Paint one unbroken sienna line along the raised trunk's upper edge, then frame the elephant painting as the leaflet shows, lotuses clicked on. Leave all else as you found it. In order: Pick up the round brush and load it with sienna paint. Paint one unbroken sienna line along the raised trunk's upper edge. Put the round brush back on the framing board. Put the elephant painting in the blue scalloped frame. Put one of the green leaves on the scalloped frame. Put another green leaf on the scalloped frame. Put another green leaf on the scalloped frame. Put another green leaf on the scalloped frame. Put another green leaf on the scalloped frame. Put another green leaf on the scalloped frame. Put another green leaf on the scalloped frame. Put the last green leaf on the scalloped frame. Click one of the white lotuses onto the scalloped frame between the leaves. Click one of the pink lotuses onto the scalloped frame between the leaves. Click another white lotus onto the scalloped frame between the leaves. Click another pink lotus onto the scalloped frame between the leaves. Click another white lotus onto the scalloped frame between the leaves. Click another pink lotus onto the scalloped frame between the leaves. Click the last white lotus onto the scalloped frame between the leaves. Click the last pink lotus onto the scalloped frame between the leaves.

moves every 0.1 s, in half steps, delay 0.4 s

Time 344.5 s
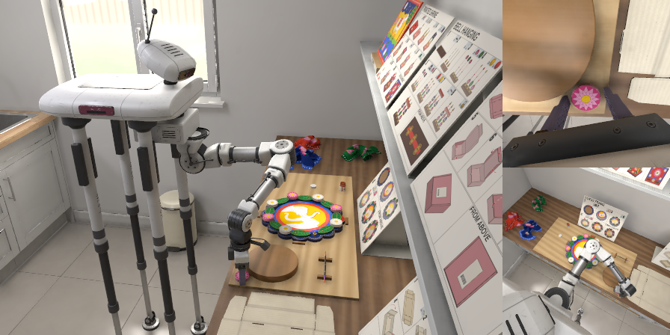C526 R491754544500600501507501400063e532670620

R500500500500500500460
R500500500500500500490
R500496500500500500490
R500480500500500500490
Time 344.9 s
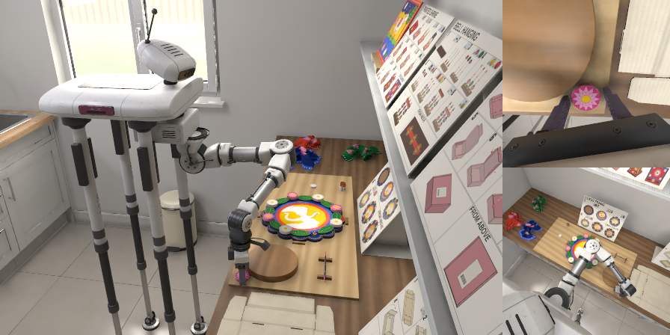C526 R491754544500600501507501400054e532670620

R504462504
R521446516
R540442533
R564458552e505472584
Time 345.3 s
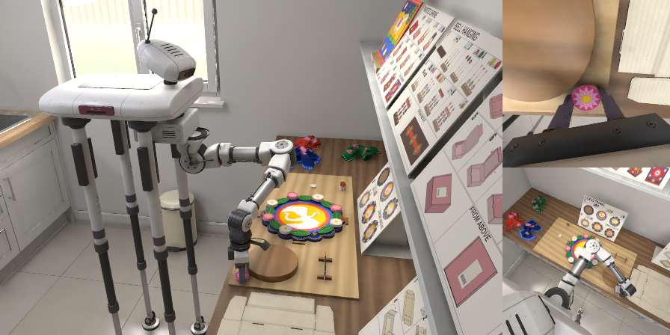C526 R491754544500600501507501400048e532669620

R580482567e502480595
R589498573e499488600
R590500574
R590500574
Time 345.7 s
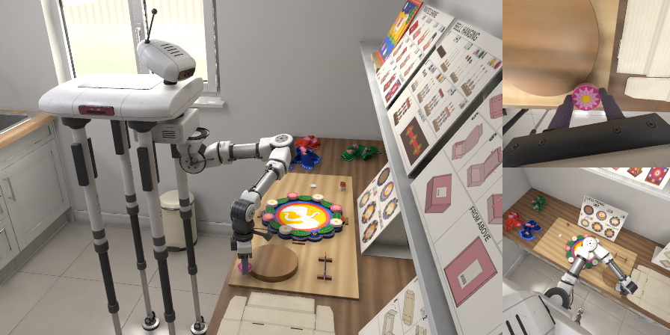C526 R496743548500600500507500400048e533664631

R590500574
R590500574e483496583
R590500574
R590500574
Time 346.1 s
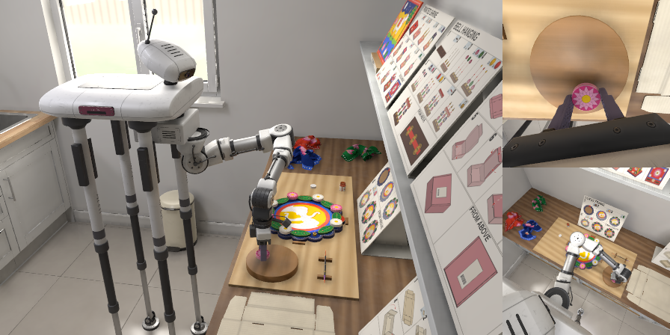C526 R514742562500600501507501400048e532663651

R589502573
R590500574e479502556
R589500573e481500546
R587500571e481500543
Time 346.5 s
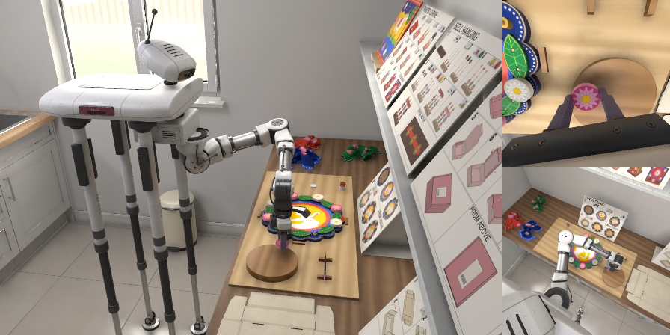C526 R532742577500600501507501400048e528663667

R580504567
R562512551
R540518533
R519514515
